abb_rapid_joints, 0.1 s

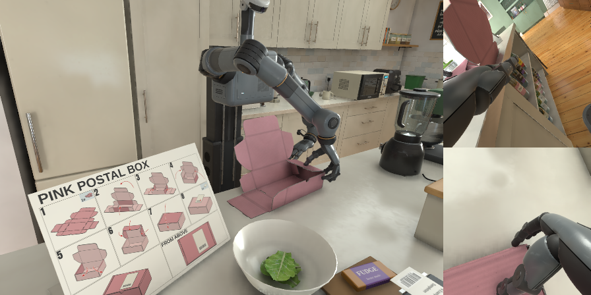R joints 97 32 -112 95 102 -40 34, 496 28 993, -44 -21 -87, 62 63 -47, 78, tips 18 -1 123, 26 75 125, 6 110 124, -15 74 121. L joints -24 62 -25 132 83 -42 -65, 280 156 905, 5 -24 -97, -15 96 -24, 27, tips 59 -103 74, 33 -140 100, 6 -153 101, -22 -144 97. Torso joints 813. Base. Camera 1089 -870 1448, -76 55 -35, 57 82 2
T_ROB_R: MoveAbsJ [97.1,31.6,-112.3,95.4,102.3,-40.0,34.4], vmax, fine, tool0;
T_ROB_R: g_MoveTo 77.6;
T_ROB_R: Set_thumb [18.2,-1.2,123.1];
T_ROB_R: Set_index [26.1,75.3,125.1];
T_ROB_R: Set_middle [5.6,110.4,123.9];
T_ROB_R: Set_ring [-15.1,74.5,120.7];
T_ROB_L: MoveAbsJ [-24.2,61.9,-24.8,131.9,83.3,-41.9,-65.1], vmax, fine, tool0;
T_ROB_L: g_MoveTo 27.5;
T_ROB_L: Set_thumb [59.5,-102.8,73.9];
T_ROB_L: Set_index [33.0,-140.4,99.6];
T_ROB_L: Set_middle [5.6,-153.1,101.4];
T_ROB_L: Set_ring [-21.8,-144.0,97.4];
Set_torso [813.3];
Set_base [0.0,0.0,0.0];

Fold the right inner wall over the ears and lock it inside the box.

T_ROB_R: MoveAbsJ [97.2,31.8,-112.8,96.2,101.5,-39.1,35.2], vmax, fine, tool0;
T_ROB_R: g_MoveTo 75.0;
T_ROB_R: Set_thumb [19.0,1.9,123.8];
T_ROB_R: Set_index [26.2,75.0,125.0];
T_ROB_R: Set_ring [-14.9,73.3,120.5];
T_ROB_L: MoveAbsJ [-20.3,57.0,-32.3,133.3,70.8,-41.8,-55.6], vmax, fine, tool0;
T_ROB_L: g_MoveTo 27.3;
T_ROB_L: Set_thumb [58.0,-103.0,73.9];
T_ROB_L: Set_index [33.1,-143.0,96.0];
T_ROB_L: Set_middle [5.6,-153.1,101.0];
T_ROB_L: Set_ring [-22.0,-144.2,97.2];
